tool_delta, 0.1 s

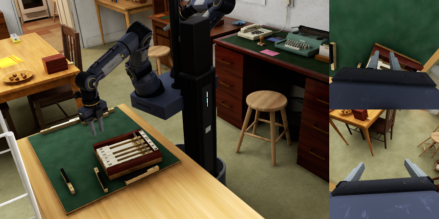R -16 597 2202, -68 59 44, 49 -9 87, 110. L -343 739 1211, 1 100 0, 69 0 72, 27. Base. Camera 844, -4 48 88, 100 9 0

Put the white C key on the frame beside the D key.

R500500500500500500500 L528496500500500519500 B500500500
